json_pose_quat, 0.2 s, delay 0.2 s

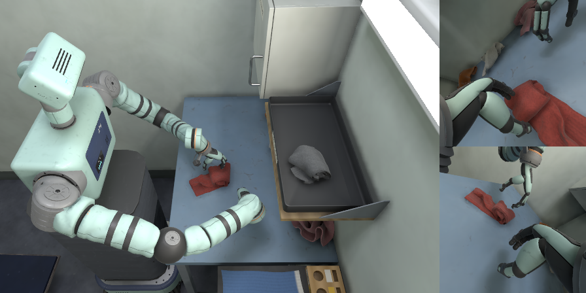R 547 -44 63, 0 8 -100, -7 99 8, 40, tips 12 13 104, 17 66 105, 4 66 105. L 436 118 73, -17 -5 -98, -95 -26 18, 60, tips 13 -3 104, 17 -76 106, 3 -76 105. Base. Camera 488 -590 1072, -2 63 -77, 100 0 -2
{"right": {"position": [0.547, -0.044, 0.063], "rotation": [0.000, 0.035, -0.998, -0.042], "gripper": 0.040, "thumb": [0.012, 0.013, 0.104], "index": [0.017, 0.066, 0.105], "middle": [0.004, 0.066, 0.105]}, "left": {"position": [0.436, 0.118, 0.073], "rotation": [0.071, 0.791, -0.605, -0.056], "gripper": 0.060, "thumb": [0.013, -0.003, 0.104], "index": [0.017, -0.076, 0.106], "middle": [0.003, -0.076, 0.105]}, "base": [0.000, 0.000, 0.000]}

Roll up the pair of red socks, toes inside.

{"right": {"thumb": [0.012, 0.014, 0.104]}, "left": {"position": [0.464, 0.126, 0.072], "rotation": [0.129, 0.763, -0.624, -0.111], "middle": [0.003, -0.077, 0.105]}}
